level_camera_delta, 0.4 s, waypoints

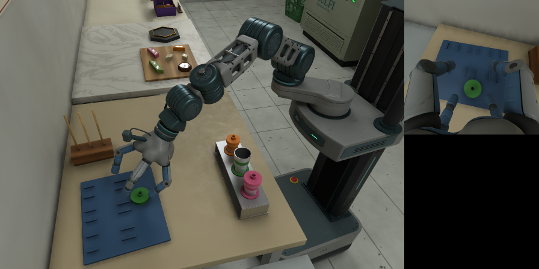R -172 640 520, -52 80 -29, 14 42 90, 99, tips 0 -59 158, 59 0 158, 0 59 158, -59 0 157. Base. Camera 735, 1 67 74, 100 -2 0

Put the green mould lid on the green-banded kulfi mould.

R494501498499501501499t500500500i500500500m500500500r500500500 B500500500
